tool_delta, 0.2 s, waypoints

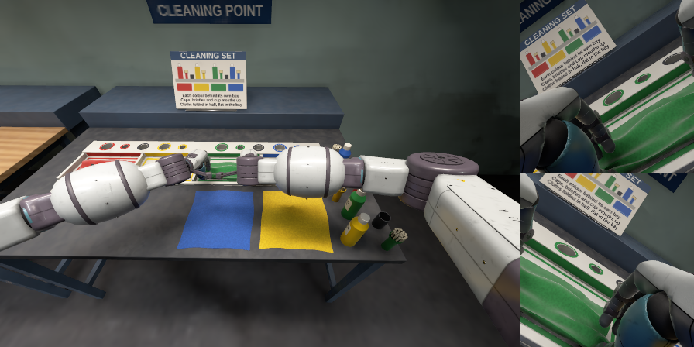R -51 575 567, 0 96 27, 1 -27 96, 21, tips 21 37 153, 30 78 154, 6 78 154. L -239 578 570, 1 96 26, 0 26 -96, 24, tips 21 -36 153, 30 -80 155, 6 -80 155. Base. Head 0 46. Camera 633, 0 72 70, 100 0 0

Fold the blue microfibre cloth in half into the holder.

R499500497501500500499t500500500i500499500m500500500 L500500497499500500501t500500500i500500500m500499500 B500500500 E500500
